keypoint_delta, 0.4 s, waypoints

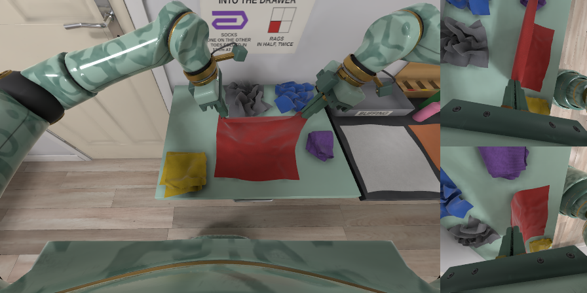R 238 353 309, -33 94 -1, -1 -1 -100, 2. L 9 351 311, 35 93 0, -1 0 -100, 1. Base. Head 0 60. Camera 1272, 0 87 50, 100 0 0

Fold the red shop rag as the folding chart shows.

R501519529500501496499501505 L502518532498501505499500496 B500500500 E500500
